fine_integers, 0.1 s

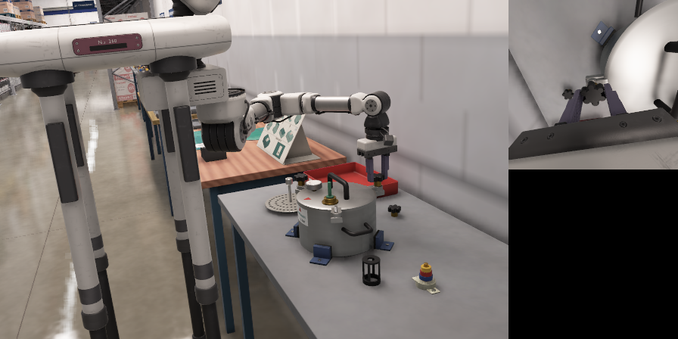R 698 3 182, 0 0 -100, -100 -9 0, 40. Base. Camera -26 -1242 660, 25 92 -29, 95 -29 -9
69800,255,18184,-23111,21207,-10,3985,0,0,0

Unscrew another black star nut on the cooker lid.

69893,269,18179,-23135,21281,73,5360,-10,5,0
